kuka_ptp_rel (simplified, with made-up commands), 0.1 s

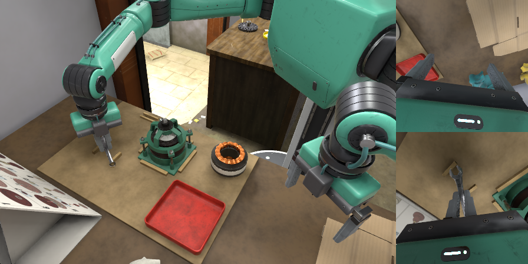R joints 91 15 -97 63 93 -84 -43, 729 -75 885, 0 0 -100, -100 -1 0, 10. L joints 98 75 -83 124 100 -101 50, 441 369 1014, 0 0 -100, 0 100 0, 110. Torso joints 570. Base. Camera 754 502 1446, -35 -63 -69, -89 46 2

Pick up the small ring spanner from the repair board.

R: PTP_REL {A1 1.09, A2 -0.57, A3 -0.29, A4 0.61, A5 0.97, A6 -0.42, A7 11.15}
R: GRIP(0.0)
L: PTP_REL {A1 0.11, A2 -0.06, A3 0.07, A4 -0.06, A5 0.12, A6 -0.14, A7 0.02}
SET_torso({t1 -1.2})
